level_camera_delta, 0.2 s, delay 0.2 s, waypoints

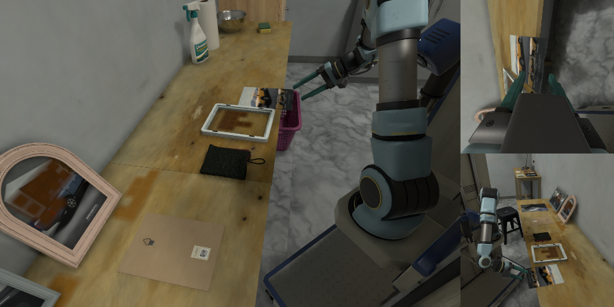R 234 521 849, -77 61 17, 60 79 -13, 49. Camera 1205, -5 70 71, 100 7 0

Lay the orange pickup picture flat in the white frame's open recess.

R506518499506500529500
